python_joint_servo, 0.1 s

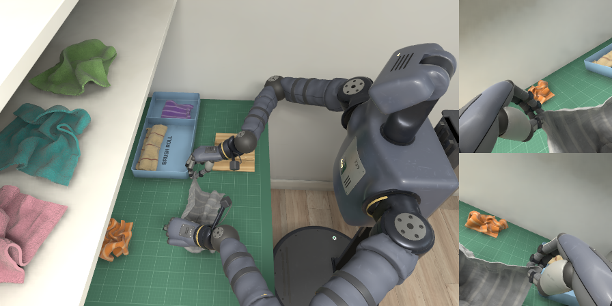R joints 57 41 -75 117 10 -73 89, 575 -96 917, 36 20 -91, 93 -13 34, 0, tips 16 43 122, 24 55 125, 6 54 123, -10 43 56, -22 42 51. L joints 90 46 -111 109 17 -41 100, 605 111 918, 29 -29 -91, -93 13 -34, 0, tips 16 -44 122, 24 -55 124, 6 -53 124, -10 -43 56, -22 -42 51. Torso joints 676. Base. Camera 427 546 1840, 3 -63 -78, -100 -5 0
right.servo_j([1.003, 0.710, -1.305, 2.046, 0.182, -1.272, 1.549])
right.gripper.move(0.000)
right.move_thumb(0.016, 0.043, 0.122)
right.move_index(0.024, 0.055, 0.125)
right.move_middle(0.006, 0.054, 0.123)
right.move_ring(-0.010, 0.043, 0.056)
right.move_little(-0.022, 0.042, 0.051)
left.servo_j([1.562, 0.802, -1.942, 1.911, 0.305, -0.712, 1.753])
left.gripper.move(0.000)
left.move_thumb(0.016, -0.044, 0.122)
left.move_index(0.024, -0.055, 0.124)
left.move_middle(0.006, -0.053, 0.124)
left.move_ring(-0.010, -0.043, 0.056)
left.move_little(-0.022, -0.042, 0.051)
torso.move(0.676)
base.move(0.000, 0.000, 0.000)

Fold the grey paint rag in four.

right.servo_j([0.998, 0.701, -1.304, 1.998, 0.170, -1.231, 1.544])
right.move_thumb(0.017, 0.048, 0.120)
right.move_index(0.023, 0.051, 0.123)
right.move_middle(0.006, 0.053, 0.122)
right.move_little(-0.021, 0.041, 0.052)
left.servo_j([1.545, 0.777, -1.935, 1.858, 0.297, -0.690, 1.751])
left.move_thumb(0.016, -0.049, 0.120)
left.move_index(0.023, -0.052, 0.123)
left.move_middle(0.006, -0.051, 0.123)
left.move_ring(-0.010, -0.042, 0.056)
left.move_little(-0.022, -0.041, 0.051)
